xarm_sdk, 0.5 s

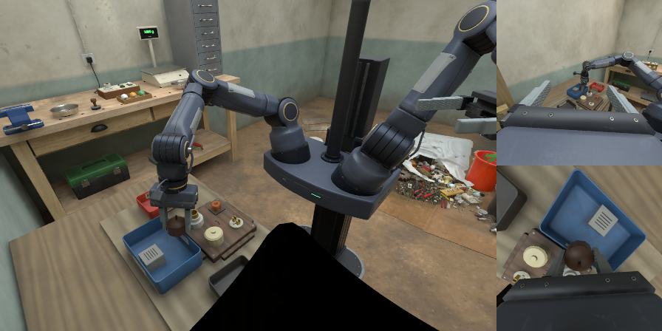R 619 -105 97, 15 4 -99, 68 -73 8, 50. L 304 327 433, 63 -77 -7, -77 -63 -7, 110. Base. Camera 816 380 591, -59 -60 -54, -71 71 -2
right.set_servo_cartesian([619.4, -104.6, 96.7, 175.5, -7.8, 43.6])
right.set_gripper_position(389)
left.set_servo_cartesian([303.9, 326.6, 433.2, -135.5, -84.3, -95.3])
left.set_gripper_position(850)
base.move(0.0, 0.0, 0.0)

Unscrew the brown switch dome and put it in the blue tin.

right.set_servo_cartesian([644.2, -117.1, 92.3, 180.0, 0.1, 20.6])
right.set_gripper_position(313)
left.set_servo_cartesian([303.7, 326.7, 433.2, -134.9, -84.3, -95.9])
